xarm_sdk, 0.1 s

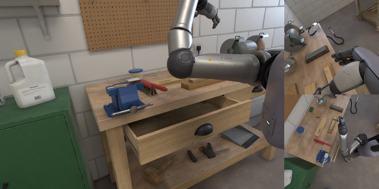R 282 -421 1224, 29 -86 -41, -92 -14 -37, 81, tips 13 -10 103, 18 89 104, 3 90 105, -11 90 102. Camera 265 422 1176, 37 -87 -34, -93 -36 -10
arm.set_servo_cartesian([282.1, -420.5, 1223.9, -138.2, -56.6, -118.3])
arm.set_gripper_position(850)
arm.move_thumb(12.5, -10.3, 103.3)
arm.move_index(17.8, 89.0, 104.3)
arm.move_middle(3.3, 89.6, 105.3)
arm.move_ring(-10.6, 89.9, 102.2)

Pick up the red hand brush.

arm.set_servo_cartesian([282.2, -420.3, 1224.1, -138.2, -56.6, -118.3])
arm.move_thumb(12.5, -9.3, 103.3)
arm.move_index(17.8, 88.0, 104.3)
arm.move_middle(3.3, 88.6, 105.3)
arm.move_ring(-10.6, 88.9, 102.2)
